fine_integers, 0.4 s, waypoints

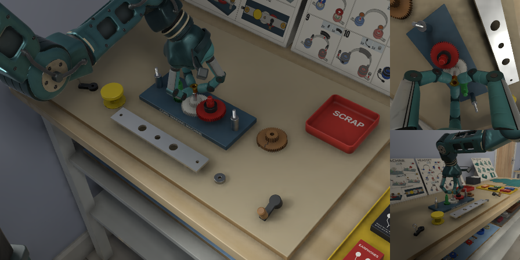R 428 -256 74, 0 -1 -100, 8 100 -1, 13, tips 0 -16 136, 12 7 136, -13 7 136. Base. Camera -441 -454 894, 67 16 -72, 13 -99 -9
42810,-25589,7401,-1179,-31375,97,1310,0,-1581,13620,1236,714,13615,-1253,723,13632,0,0,0

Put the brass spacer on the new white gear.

42668,-25586,7294,-1178,-31374,98,0,0,-1369,13482,863,508,13409,-870,512,13406,0,1,-13
